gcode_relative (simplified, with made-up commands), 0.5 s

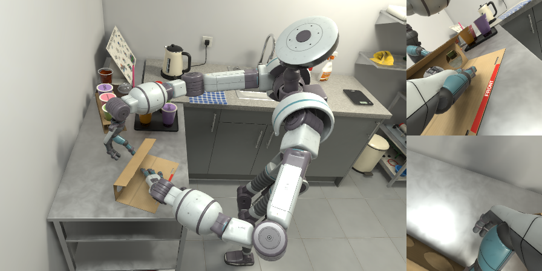R 795 139 972, -55 13 -82, 80 -19 -57, 88, tips 22 2 153, 30 110 155, 6 111 155. L 624 276 866, 9 -13 -99, -49 86 -16, 36, tips 72 -128 92, 37 -177 120, 6 -192 123. Base. Camera 502 1147 1978, -6 -77 -63, -99 -4 14

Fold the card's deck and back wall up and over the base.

T1 G91 G1 X51.3 Y-12.4 Z-23.3 A-3.6 B-15.0 C0.8 S85.4
T1 M100 (thumb) -0.7 3.7 0.2
T2 G91 G1 X1.9 Y-3.9 Z7.9 A-1.7 B-1.1 C0.1 S27.8
T2 M100 (index) 0.5 0.3 1.1
T2 M100 (middle) 0.1 4.0 3.1
